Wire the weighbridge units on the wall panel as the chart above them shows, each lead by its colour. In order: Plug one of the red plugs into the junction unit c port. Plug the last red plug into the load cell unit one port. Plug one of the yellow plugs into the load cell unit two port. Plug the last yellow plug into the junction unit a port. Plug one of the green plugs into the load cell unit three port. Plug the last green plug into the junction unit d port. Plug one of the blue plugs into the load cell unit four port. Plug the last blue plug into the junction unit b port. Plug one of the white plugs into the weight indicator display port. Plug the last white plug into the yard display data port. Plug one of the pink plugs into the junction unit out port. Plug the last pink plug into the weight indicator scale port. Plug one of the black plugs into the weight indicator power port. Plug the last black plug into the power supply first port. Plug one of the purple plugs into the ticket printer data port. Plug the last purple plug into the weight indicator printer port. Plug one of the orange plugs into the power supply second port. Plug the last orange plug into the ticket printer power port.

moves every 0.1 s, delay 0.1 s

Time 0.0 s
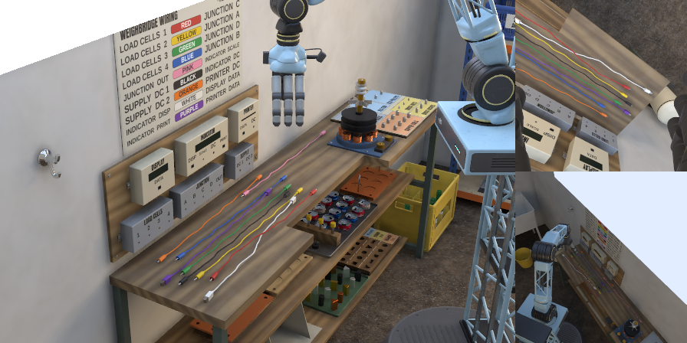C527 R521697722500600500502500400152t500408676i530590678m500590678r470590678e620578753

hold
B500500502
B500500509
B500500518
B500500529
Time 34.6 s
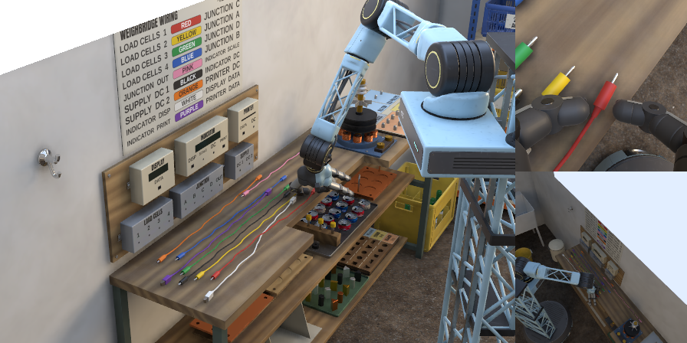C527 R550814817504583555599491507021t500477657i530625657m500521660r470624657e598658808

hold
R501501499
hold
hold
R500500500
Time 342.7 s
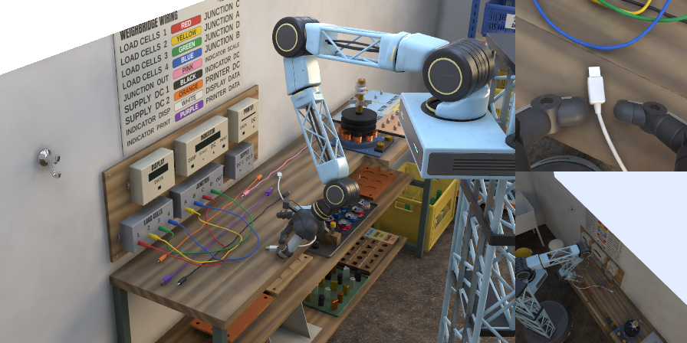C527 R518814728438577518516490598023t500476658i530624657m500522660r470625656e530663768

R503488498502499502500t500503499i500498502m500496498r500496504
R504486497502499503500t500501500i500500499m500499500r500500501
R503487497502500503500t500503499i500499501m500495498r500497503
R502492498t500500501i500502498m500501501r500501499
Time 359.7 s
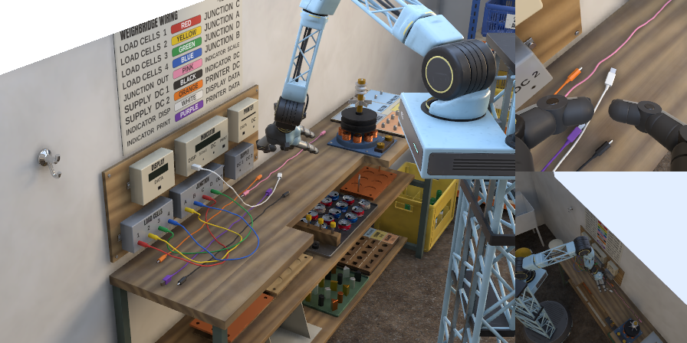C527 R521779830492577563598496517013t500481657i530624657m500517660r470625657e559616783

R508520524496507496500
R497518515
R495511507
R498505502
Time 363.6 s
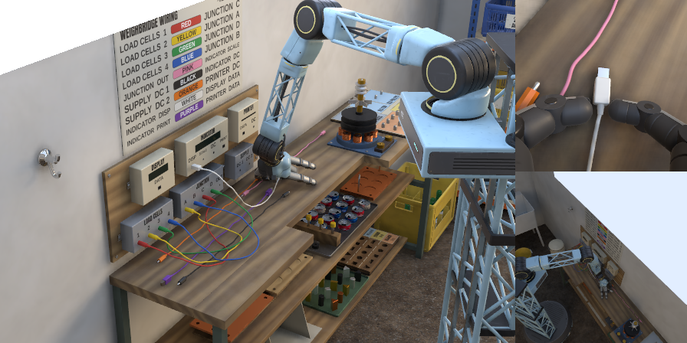C527 R521814844515574566599489490013t500480658i530624657m500516660r470625657e546655784

Rt500504500m500495500
Rt500504500m500498500
Rt500502499m500496498r500499501
Rt500507496i500496504m500488493r500496504
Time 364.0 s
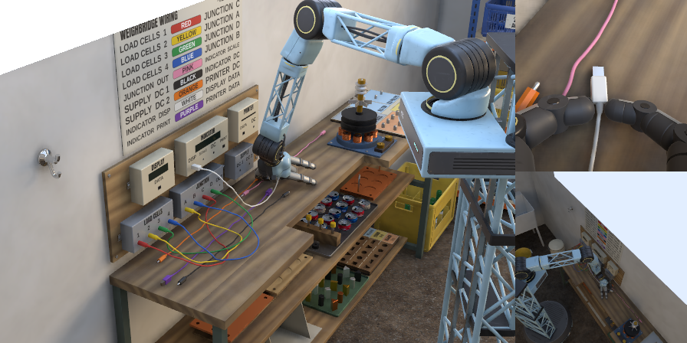C527 R521814844515574566599489490009t500482658i530624657m500514661r470625657e546655784

Rt500511494i500493506m500481489r500493506
Rt500512494i500493506m500480488r500492506
Ri500492506r500492506
Rt500513493i500492506m500480487r500492506
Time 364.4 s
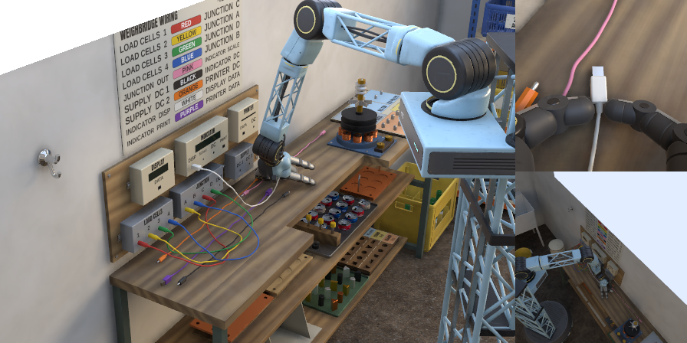C527 R521814844515574566599488490008t500481658i530619662m500513661r470620660e546655784

Ri500492506r500492506
Ri500492505
Ri500492505r500492506
R501503500t500515492i500495503m500477485
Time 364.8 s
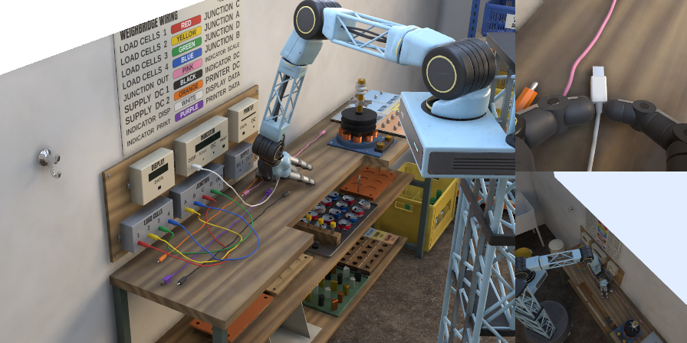C527 R521814844516574566599487490008t500481658i530608670m500513661r470618663e546655783

Rt500518489i500494503m500473481
R501502500m500472480r500492506
R501501500t500519489i500495502
R501500500t500519488i500495502m500471480
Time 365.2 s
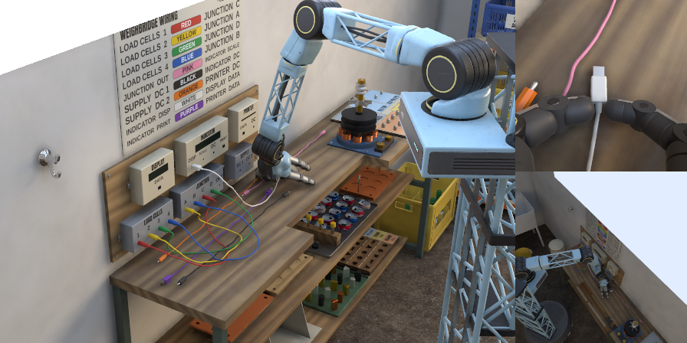C527 R522814844516574565599487490008t500481659i530601674m500513661r470616664e546655783

R502498499i500495502r500492505
R504495498
R508488495t500520487i500497501r500492505
R511480492i500498501r500492505
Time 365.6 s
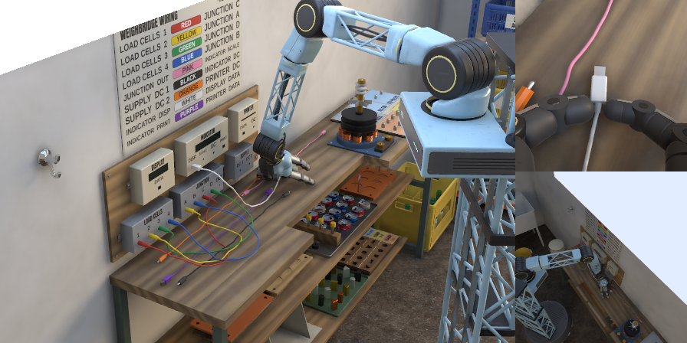C527 R523813843516574565599487490008t500481659i530596675m500512661r470610668e546653783

R511472486500499501500t500519488i500498501m500473482r500492505
R507467480500497500500t500516490i500496502m500478486r500492505
R497464473500494500500t500512493m500483491r500491504
R486463467500492500500i500499501m500482489r500494503
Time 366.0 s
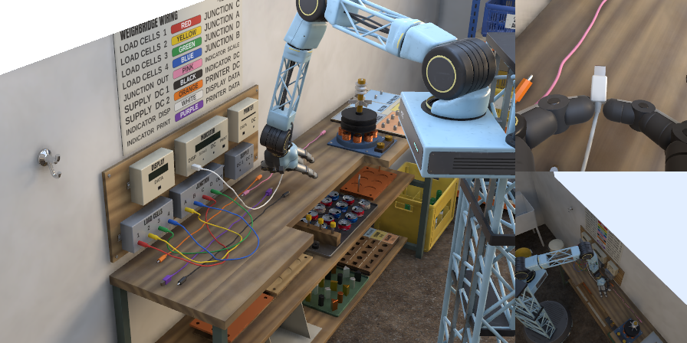C527 R526801837513574566599488493008t500481660i530593677m500512661r470601674e547642783

R480462463500491500500t500514491i500501500m500480487e495462486
R478462462500490500500t500516490i500502499m500477485r500497501e495462484
R480462464500490500500t500518489m500475483r500498501
R479463464500490501500t500519487m500473480
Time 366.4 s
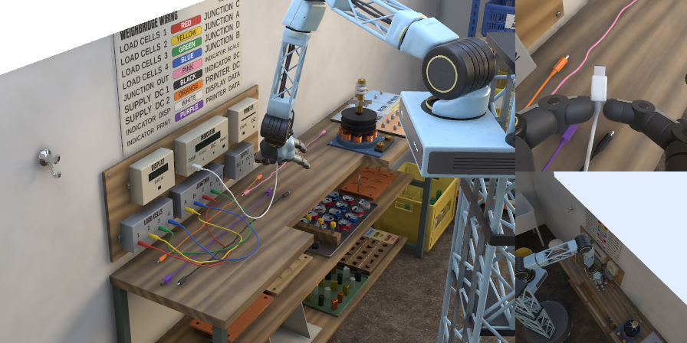C527 R518786822504574567599489507007t500481660i530593677m500512661r470595676e546626778

R478463463500490501500t500520487m500471480
R478463463500490500500
R478462463500490500500
R479462463500490500500
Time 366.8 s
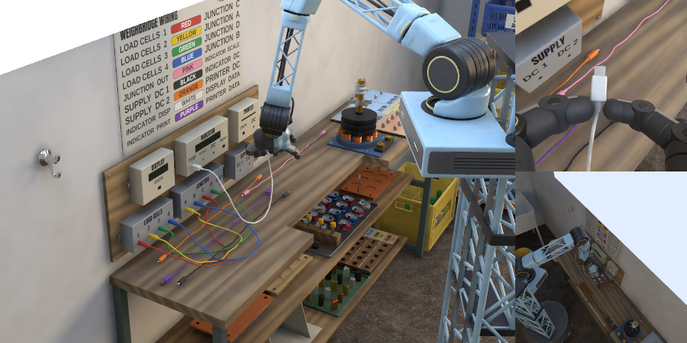C527 R510771807494574567597489521007t500481660i530594677m500512661r470594677e544611769

R478464462500490500500
R477468460500490500500
R475474458500489501500e498477479
R474479456500489501500e496483480
